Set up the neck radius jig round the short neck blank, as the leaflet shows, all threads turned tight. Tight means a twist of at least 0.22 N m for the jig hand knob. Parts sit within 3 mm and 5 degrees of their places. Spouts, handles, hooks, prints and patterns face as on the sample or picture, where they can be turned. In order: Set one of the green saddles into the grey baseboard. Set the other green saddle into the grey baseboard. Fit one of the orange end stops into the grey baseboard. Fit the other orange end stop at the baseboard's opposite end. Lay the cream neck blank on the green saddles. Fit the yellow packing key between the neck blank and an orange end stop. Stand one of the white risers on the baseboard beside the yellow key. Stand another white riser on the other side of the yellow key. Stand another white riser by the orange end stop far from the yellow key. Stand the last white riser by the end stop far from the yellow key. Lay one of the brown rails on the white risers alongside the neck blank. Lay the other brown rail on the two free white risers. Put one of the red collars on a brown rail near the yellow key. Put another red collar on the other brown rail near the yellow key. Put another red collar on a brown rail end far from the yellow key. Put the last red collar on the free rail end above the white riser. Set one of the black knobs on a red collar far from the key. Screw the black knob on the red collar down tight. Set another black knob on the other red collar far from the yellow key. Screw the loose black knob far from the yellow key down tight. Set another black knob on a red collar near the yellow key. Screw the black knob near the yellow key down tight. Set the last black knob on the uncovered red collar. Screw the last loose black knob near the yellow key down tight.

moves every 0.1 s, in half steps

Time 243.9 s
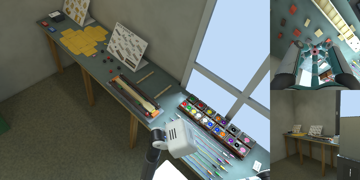C550 R734822315500600501450499586020t500480645i518494645m510514645r489514645l482494645e644711312

B500503500
B500507500
R496496501 B500512500
B499516500
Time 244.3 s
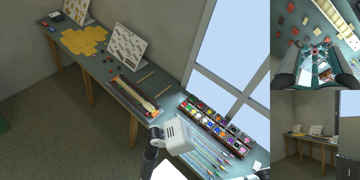C550 R732822317500600501450499586020t500480645i518494645m510514645r489514645l482494645e642711314

B499521500
B499526500
B500530500
Rl515502492 B499534500
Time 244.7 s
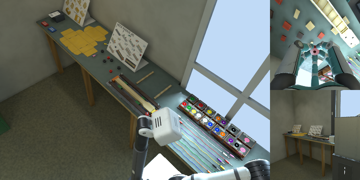C550 R724822325500600501450499587020t500480645i518494645m510514645r489514645l482494645e634711321

B499538500
B499542500
B499546500
B499550500
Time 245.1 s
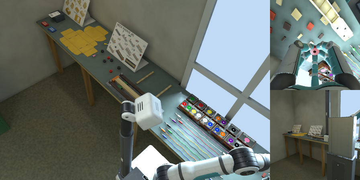C550 R709822340500600501450499587020t500480645i518494645m510514645r489514645l482494645e621711335

B499554500
B498557500
B498559500
B499561500
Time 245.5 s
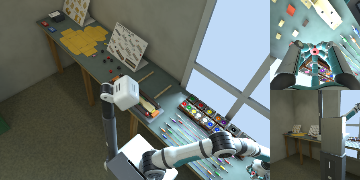C550 R691822358500600501450499587020t500480645i518494645m510514645r489514645l482494645e603711352

B499564500
B498567500
B498569500
B498570500
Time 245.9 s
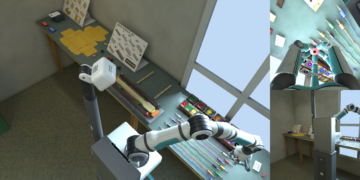C550 R670822380500600501450499587020t500480645i518494645m510514645r489514645l482494645e583711373

B498571500
B498572500
Ri485502492m491491493r509491493l516502491 B498572500
B498573500
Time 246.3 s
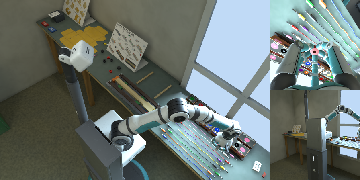C550 R647822403500600500450499587020t500480645i518494645m510514645r489514645l482494645e560711396

B498573500
B498573500
B499572500
B499571500
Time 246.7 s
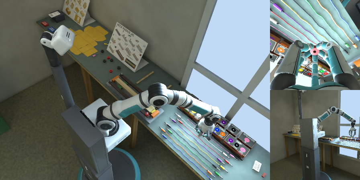C550 R624822426500600500450499587020t500480645i518494645m510514645r489514645l482494645e537711419

B498570500
B498569500
B498567500
B498565500
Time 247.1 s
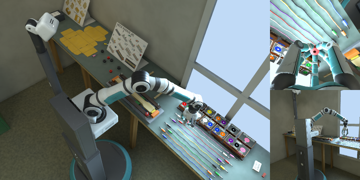C550 R605822445500600500450500587020t500480645i518494645m510514645r489514645l482494645e515711441

B498563500
B499560500
B499557500
B499554500
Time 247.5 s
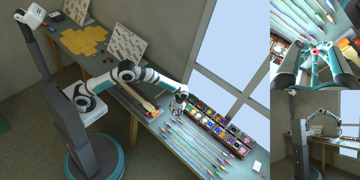C550 R584822466500600500450500587020t500480645i518494645m510514645r489514645l482494645e496711460

B498550500
B498547500
B499543500
B499539500
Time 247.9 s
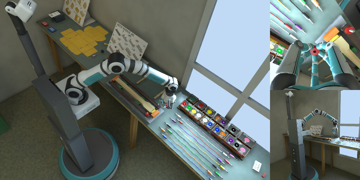C550 R569822481500600500450500587020t500480645i518494645m510514645r489514645l482494645e481711475

B499535501
B499531500
B500526500
B500522500
